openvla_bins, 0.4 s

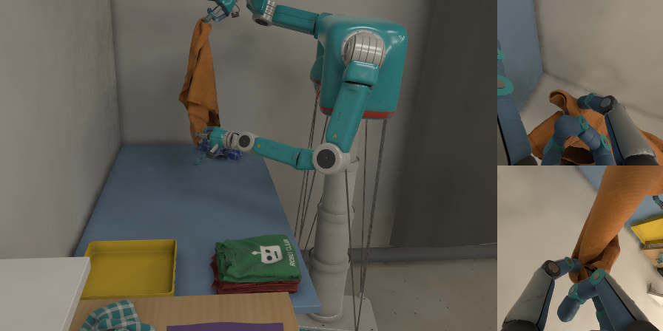R -156 -516 1575, -73 68 6, 19 28 -94, 4, tips 0 -8 123, -17 0 79, 0 9 123, -98 0 106. L -182 -107 1565, -86 -15 48, -47 -9 -88, 0, tips 0 4 121, 99 0 106, 0 -9 123, 17 0 79. Base. Camera 786, 4 -92 -38

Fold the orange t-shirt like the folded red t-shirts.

134 131 146 118 125 122 0 128 128 128 128 128 128 128 128 128 128 128 128 138 121 88 78 132 136 0 128 128 128 128 128 128 128 128 128 128 128 128 128 128 128
